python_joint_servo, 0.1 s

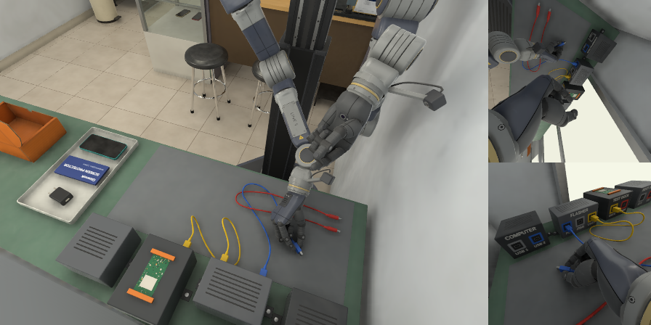R joints -89 34 69 52 -95 -37 137, 497 144 16, 51 48 -71, 71 -70 4, 1, tips 15 33 124, 16 55 126, 6 44 74, -10 40 66, -22 39 59. L joints 6 17 -10 132 20 -101 171, 470 121 338, 89 -45 -7, 7 -3 100, 8, tips 15 -30 124, 16 -64 125, 6 -44 74, -10 -41 66, -21 -40 59. Torso joints 653. Base. Camera 802 85 706, -59 -18 -78, -33 94 3
right.servo_j([-1.548, 0.587, 1.197, 0.914, -1.664, -0.644, 2.394])
right.gripper.move(0.001)
right.move_thumb(0.015, 0.033, 0.124)
right.move_index(0.016, 0.055, 0.126)
right.move_middle(0.006, 0.044, 0.074)
right.move_ring(-0.010, 0.040, 0.066)
right.move_little(-0.022, 0.039, 0.059)
left.servo_j([0.097, 0.304, -0.175, 2.306, 0.341, -1.770, 2.982])
left.gripper.move(0.008)
left.move_thumb(0.015, -0.030, 0.124)
left.move_index(0.016, -0.064, 0.125)
left.move_middle(0.006, -0.044, 0.074)
left.move_ring(-0.010, -0.041, 0.066)
left.move_little(-0.021, -0.040, 0.059)
torso.move(0.653)
base.move(0.000, 0.000, 0.000)

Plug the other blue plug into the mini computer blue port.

right.servo_j([-1.545, 0.587, 1.195, 0.911, -1.666, -0.643, 2.397])
right.gripper.move(0.000)
right.move_thumb(0.017, 0.047, 0.120)
right.move_index(0.018, 0.045, 0.122)
right.move_middle(0.006, 0.044, 0.071)
right.move_ring(-0.010, 0.040, 0.063)
right.move_little(-0.021, 0.039, 0.057)
left.move_index(0.015, -0.063, 0.125)
left.move_ring(-0.010, -0.041, 0.067)
